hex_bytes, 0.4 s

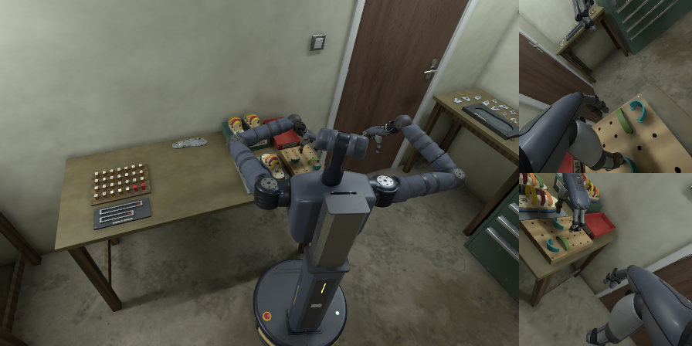R 599 974 1211, 0 100 0, -62 0 78, 82, tips 15 -2 124, 24 95 125, 6 95 125, -10 41 66, -21 39 59. L 303 1051 1257, -1 100 0, -94 0 -34, 71, tips 15 -4 124, 24 -90 125, 7 -90 125, -10 -40 66, -21 -39 60. Base. Camera 1143, 3 70 71, 100 -4 0

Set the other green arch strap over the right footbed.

8008008008008008002628008008008008008008008008008008008008008008008746819737F882280342F800800800800800800800800800800800800800800800800800800
